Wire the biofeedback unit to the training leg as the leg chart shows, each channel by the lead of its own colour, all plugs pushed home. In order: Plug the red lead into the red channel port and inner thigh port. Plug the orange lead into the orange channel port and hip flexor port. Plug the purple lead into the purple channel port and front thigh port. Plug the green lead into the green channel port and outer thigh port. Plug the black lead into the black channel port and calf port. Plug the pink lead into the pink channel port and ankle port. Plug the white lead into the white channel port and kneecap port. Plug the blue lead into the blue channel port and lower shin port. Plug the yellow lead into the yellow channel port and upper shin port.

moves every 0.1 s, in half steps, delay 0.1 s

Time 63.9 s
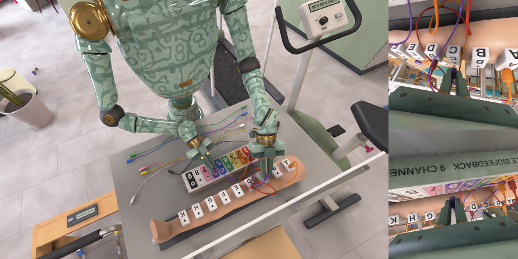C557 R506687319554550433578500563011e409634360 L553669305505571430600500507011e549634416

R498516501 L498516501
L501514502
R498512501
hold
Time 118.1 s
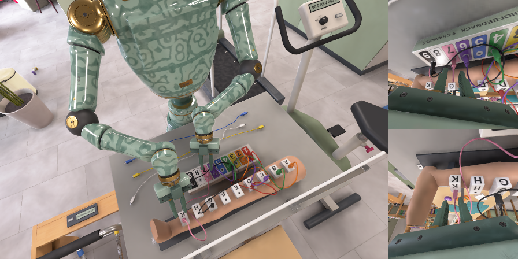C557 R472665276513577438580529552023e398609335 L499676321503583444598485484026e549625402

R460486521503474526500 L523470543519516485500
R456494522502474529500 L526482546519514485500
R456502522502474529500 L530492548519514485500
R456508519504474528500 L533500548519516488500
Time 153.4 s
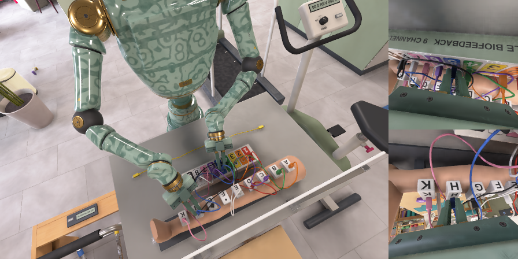C557 R488674277550571449572499570011e400616339 L515690322512564424599500516011e553632417

Le502498499
hold
hold
R498500504501500502512 L498498504500500500512
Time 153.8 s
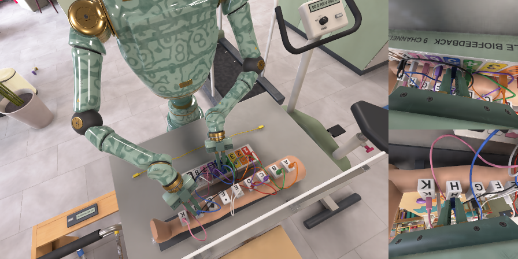C557 R488674277549571449572500570014e401616339 L515690322512564424599500516016e553632417

hold
hold
hold
R500494500500498503500 L500494500502502499500
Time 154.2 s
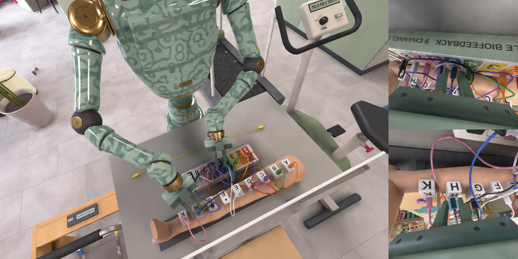C557 R488674277549571450572500570023e401616339 L515690323512564424599500515023e553632417

R498480504499496506500 L500480503505504496500
R495466509503492513500 L499466506512508493500
R490460516504486522500 L497458510521514488500
R480458523505482529500e488454471 L498452517528518483500
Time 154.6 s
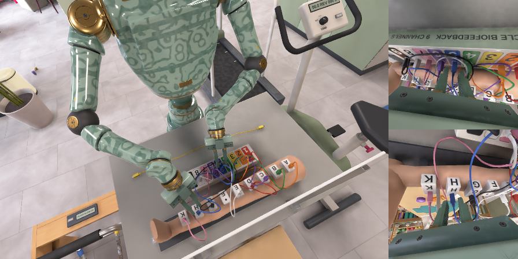C557 R486667280544578455566507575023e399611336 L514682324511572431599492507023e556630415

R466460534505480532500 L504446525531520481500
R451470541506480533500 L514446534531520481500e534468481
R441488544506480533500 L526456546529520482500
R437502542506480533500 L539472553530520484500
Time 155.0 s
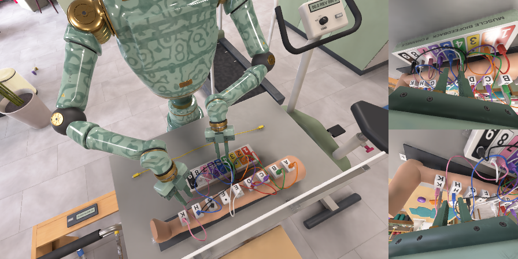C557 R477662287532587462553517583023e393603333 L517673331512582444598481492023e563624412

R435512541506480533500 L549488553532520482500
R435516541506480533500 L552500553531520481500
R434518542506480533500 L552506553529520482500
R434518542506480533500 L553508555529520482500
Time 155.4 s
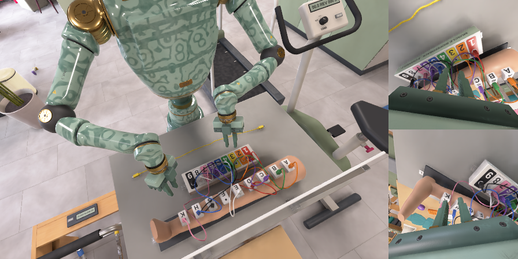C557 R464665295515594468535525590023e387600333 L528672342516591462592473472023e571619414

R435518541506482533500 L555508554531520481500
R435518541506482533500 L555508554531518481500
R434518542508480532500 L555508554532518482500
R434518542506480531500 L555508554532520482500
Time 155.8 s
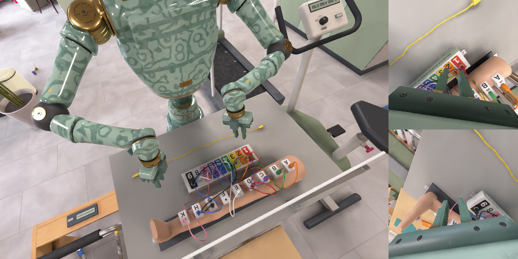C557 R450669304497596473516527595023e383598334 L539674354523595479583470453023e577615417

R434518542505482532500 L555510554529520482500
R434518542506482533500 L553510555529518482500
R435518541506480533500 L553508555529518482500
R435518541506480533500 L554508552531520481500
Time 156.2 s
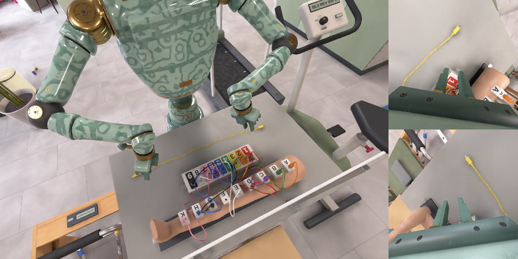C557 R436672312478594475496525597023e380598335 L551675365534594496571472435023e581612420

R435520541505482532500 L552510553531520481500
R438526538505482532500 L550518550529518482500
R444536536506480533500 L547530547529518482500
R455548530506480533500 L538544539529520482500
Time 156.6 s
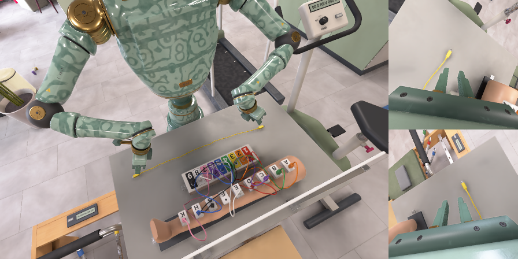C557 R423678321460588474477518596023e379600337 L561680376546588511557479421023e583611422

R466558522505482532500 L528554529529520482500
R478558514505482532500 L516556518529520482500
R489554509505482532500 L509550508529518482500
R497546502504482528500e556534500 L502542503526518485500
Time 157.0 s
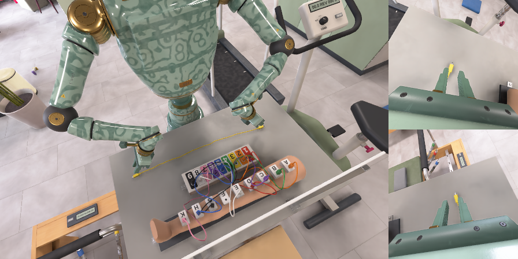C557 R417690324444577470460507592023e388609338 L566691380559577522543492410023e576617418

R501536502504486522500 L500534500520516487500
R501522502504490515500 L499524498514510492500
R500510503
R500502500 L498502501
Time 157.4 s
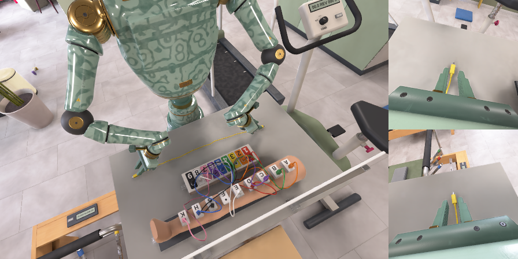C557 R417696324437571467453499588023e395613338 L566696380566571525535500406023e570620414

hold
hold
hold
R485512494 L515512506
R473526488498502501500 L527524512
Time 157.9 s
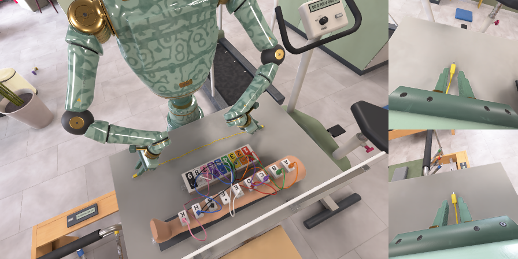C557 R416697323438571467453500588023e394613339 L567697381566571525536500407023e570620415

R475530491498504501500 L523530510500502500500
R488526497 L514526504
R496516498 L506514501
L500504500
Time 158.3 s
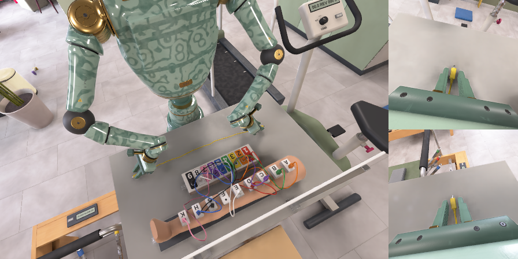C557 R413702322436570468455500589023e395615340 L571702382566571525535500406023e570621416

hold
R500498503500500500477 L500500503500500500477
hold
hold
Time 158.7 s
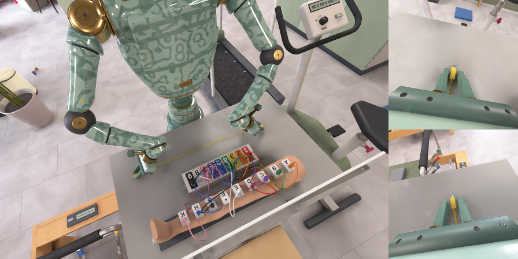C557 R413702322437570468455500589012e395615340 L570703382566571524535500406011e570621416

L500498500
hold
hold
L500500500
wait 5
R502498499
hold
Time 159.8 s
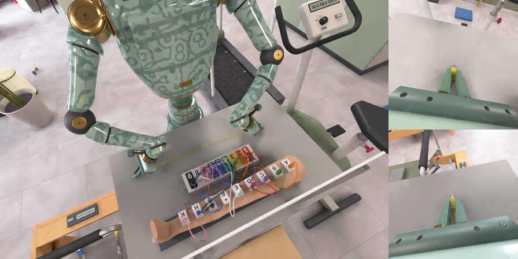C557 R413702322437570468455500589011e395615340 L570703382566571524535500406011e570621416

hold
hold
R504478502499504493500 L497482500494496502500
R508454504499508488500 L493464498489492506500
R517432502497512480500 L491448495483486511500e540470512
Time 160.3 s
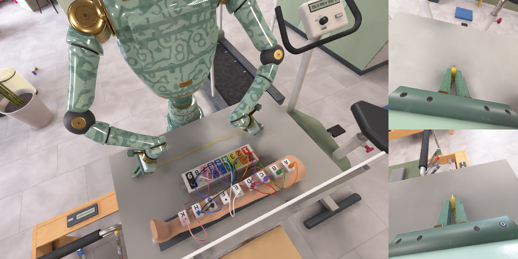C557 R414699322438572469456502590011e391612339 L570700382565572524536498407011e572620417

R527418499495516474500 L489438493477482513500e545464515
R539408492495520471500 L485428487474480515500
R553408486497520470500 L478420479472480517500
R564412478495520468500 L475420471472480517500
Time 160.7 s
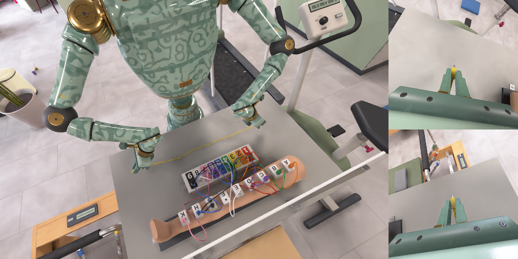C557 R422679321452584473471513595011e384602335 L566684379553583516550484415011e582612421

R572418472494520469500 L473422465474478515500
R575422469494520469500 L471424459475478517500
R576424471495518468500 L470426455474480518500
R576422471495518468500 L470428455472480517500
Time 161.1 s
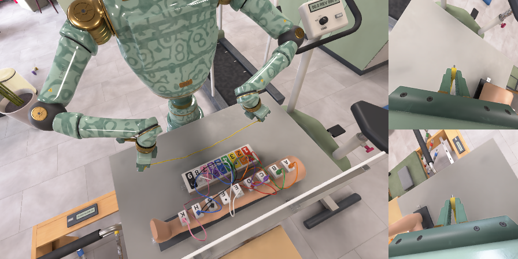C557 R436664315466591475487521597011e385594331 L561670372542591507563477426011e586605420

R576422471494518469500 L468430456472480517500
R578428469494518469500 L465434452472480517500
R581434470495518468500 L462440446472480517500
R588444466495518468500 L457450439472480517500
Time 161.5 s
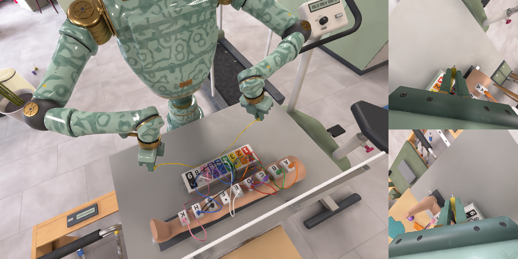C557 R453648309485596475506526596011e390589327 L554655361530595493577472442011e587600416

R595456466494518467500 L452460436472480517500
R600470465492520468500 L447470432472480517500
R602478465492520468500 L446478431472480517500
R604484464492518468500 L446488431472480517500
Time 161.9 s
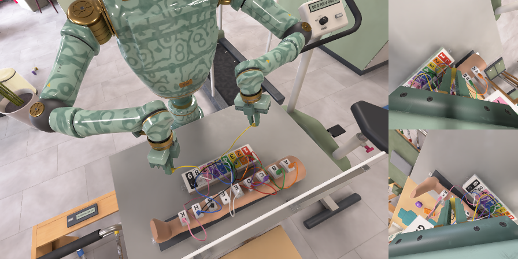C557 R473640302503596472526526593011e402589325 L544647347521595478587472461011e583600409

R604486464492518468500 L447500432472480517500
R604488464494518467500 L453526440470480516500
R604492467494518467500 L462552451470480516500
R601508469492518468500 L477574470471480518500
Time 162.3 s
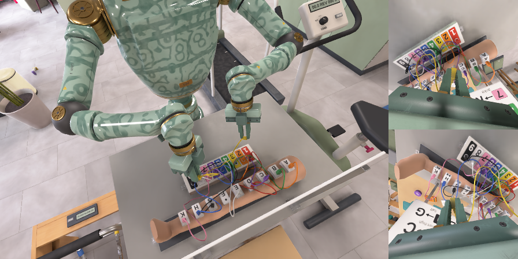C557 R496637294521592467544521588011e415593325 L533650333515591461595476480011e575608406

R593530470492518468500 L490586487471480518500
R567566478492518468500 L499590498470480516500
R536592487492520468500 L500588503471480515500
R512600496492520468500 L498580504471480515500
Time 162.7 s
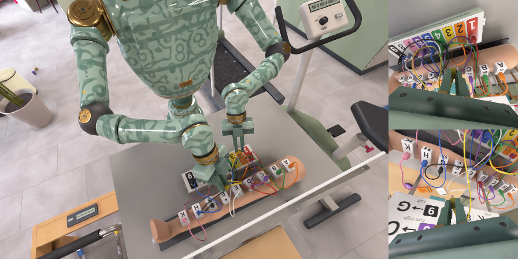C557 R513646288536584460559513580011e423603330 L531668330511583445599486499011e572620416

R500594500492518468500 L501570504471482515500
R497578502493514472500 L504556505477484513500
R497560502494512479500 L502544503483488511500
R497534502497506490500 L500526503489492506500
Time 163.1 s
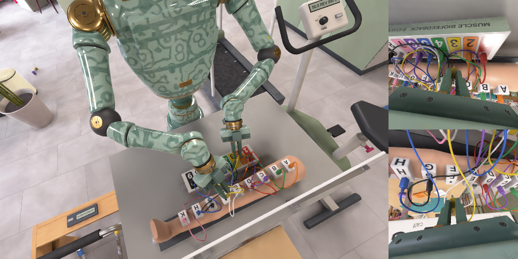C557 R514664288548573451570502571011e420615337 L531681330511573432599498514011e568627424

R497512502499502496500
hold
hold
hold
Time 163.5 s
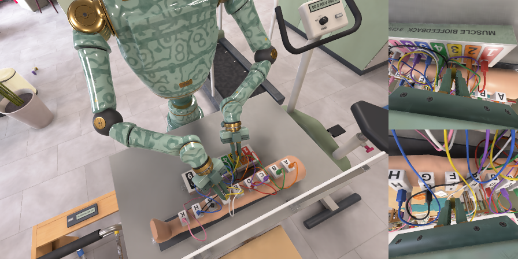C557 R514667288549571449572500570011e419616338 L531684330511571430599500516011e567628425

hold
R500502500 L496504508
R500504500 L493510513
R500504503 L495518509
R500504503 L498520504
